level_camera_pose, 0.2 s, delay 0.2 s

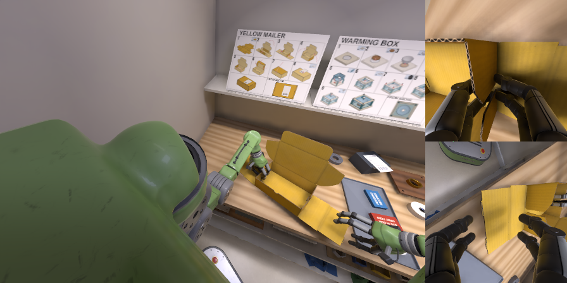R 535 654 137, -35 85 41, -55 -53 65, 80, tips 18 -48 146, 18 48 147, -18 48 147, -18 -48 147. L 284 726 423, 36 89 -30, -57 46 68, 0, tips 19 1 143, 18 -10 146, -18 -7 146, -18 5 144. Base. Head 54 46. Camera 746, 0 72 69, 100 0 0
R634664284465585541445447565080t500500500i500500500m500500500r500500500 L571681356536589470443546568000t500500500i500500500m500500500r500500500 B500500500 E500500

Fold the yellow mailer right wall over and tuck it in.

R630673288465585541445447565080t500499501i500501500 L571682356536588470443546568000t500476483i500541471m500542465r500462471
